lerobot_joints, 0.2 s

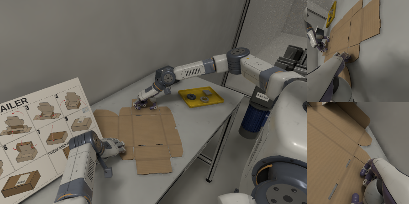R joints 83 49 -105 78 99 -33 -16, 645 -257 -1, 1 0 -100, 78 63 0, 28, tips 15 17 106, 16 77 107, 6 43 74, -10 41 66, -22 39 59. L joints 73 41 -90 88 99 -48 -69, 577 117 3, 32 2 -95, 19 98 9, 96, tips 15 36 106, 18 -133 104, 3 -132 107, -13 -131 104, -31 -125 83. Torso joints 690. Base. Camera 171 491 675, 41 -71 -57, -84 -54 7
{"right_j1.pos": 82.7, "right_j2.pos": 48.7, "right_j3.pos": -104.8, "right_j4.pos": 78.0, "right_j5.pos": 99.2, "right_j6.pos": -32.8, "right_j7.pos": -15.6, "right_grip.pos": 29, "right_thumb_x.pos": 15.4, "right_thumb_y.pos": 17.4, "right_thumb_z.pos": 106.3, "right_index_x.pos": 16.1, "right_index_y.pos": 77.0, "right_index_z.pos": 106.9, "right_middle_x.pos": 6.0, "right_middle_y.pos": 43.2, "right_middle_z.pos": 74.4, "right_ring_x.pos": -10.0, "right_ring_y.pos": 40.7, "right_ring_z.pos": 65.7, "right_little_x.pos": -21.6, "right_little_y.pos": 39.3, "right_little_z.pos": 59.1, "left_j1.pos": 73.5, "left_j2.pos": 41.1, "left_j3.pos": -89.6, "left_j4.pos": 88.4, "left_j5.pos": 99.1, "left_j6.pos": -48.4, "left_j7.pos": -69.1, "left_grip.pos": 100, "left_thumb_x.pos": 15.0, "left_thumb_y.pos": 36.3, "left_thumb_z.pos": 106.1, "left_index_x.pos": 18.2, "left_index_y.pos": -133.1, "left_index_z.pos": 104.1, "left_middle_x.pos": 2.8, "left_middle_y.pos": -132.2, "left_middle_z.pos": 106.5, "left_ring_x.pos": -12.6, "left_ring_y.pos": -130.7, "left_ring_z.pos": 104.3, "left_little_x.pos": -30.8, "left_little_y.pos": -125.1, "left_little_z.pos": 83.2, "t1.pos": 689.6, "forward.pos": 0.0, "left.pos": 0.0, "turn_left.pos": 0.0}

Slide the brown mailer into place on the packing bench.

{"right_j1.pos": 81.7, "right_j2.pos": 48.1, "right_j3.pos": -104.6, "right_j4.pos": 76.8, "right_j5.pos": 100.1, "right_j6.pos": -32.7, "right_j7.pos": -16.9, "right_grip.pos": 29, "right_thumb_x.pos": 16.4, "right_thumb_y.pos": 17.1, "right_thumb_z.pos": 106.4, "right_index_x.pos": 15.7, "right_index_y.pos": 76.7, "right_index_z.pos": 108.0, "right_middle_x.pos": 6.0, "right_middle_y.pos": 43.7, "right_middle_z.pos": 74.8, "right_ring_x.pos": -10.0, "right_ring_y.pos": 40.7, "right_ring_z.pos": 65.8, "right_little_x.pos": -21.4, "right_little_y.pos": 39.3, "right_little_z.pos": 59.1, "left_j1.pos": 73.9, "left_j2.pos": 39.9, "left_j3.pos": -91.0, "left_j4.pos": 87.6, "left_j5.pos": 97.1, "left_j6.pos": -48.9, "left_j7.pos": -67.6, "left_grip.pos": 100, "left_thumb_x.pos": 14.5, "left_thumb_y.pos": 35.8, "left_thumb_z.pos": 106.5, "left_index_x.pos": 23.2, "left_index_y.pos": -127.0, "left_index_z.pos": 109.1, "left_middle_x.pos": 4.9, "left_middle_y.pos": -129.1, "left_middle_z.pos": 109.6, "left_ring_x.pos": -12.6, "left_ring_y.pos": -130.7, "left_ring_z.pos": 104.8, "left_little_x.pos": -30.4, "left_little_y.pos": -124.8, "left_little_z.pos": 84.0, "t1.pos": 688.3, "forward.pos": 0.0, "left.pos": -0.2, "turn_left.pos": 0.0}
